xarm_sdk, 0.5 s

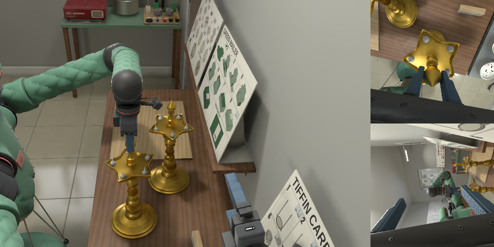R 625 -750 534, 15 99 7, 17 4 -99, 110. L 511 -323 362, 1 0 -100, -25 -97 0, 32. Camera 337 -1176 1087, 31 74 -59, 94 -34 5
right.set_servo_cartesian([625.1, -750.0, 533.7, -86.2, -9.1, -9.3])
right.set_gripper_position(850)
left.set_servo_cartesian([511.2, -323.4, 362.2, 179.9, -0.4, -14.4])
left.set_gripper_position(245)

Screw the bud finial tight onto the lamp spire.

right.set_servo_cartesian([624.5, -750.3, 533.5, -86.2, -9.1, -9.2])
left.set_servo_cartesian([510.9, -324.3, 362.1, 179.9, -0.2, -29.0])
left.set_gripper_position(361)
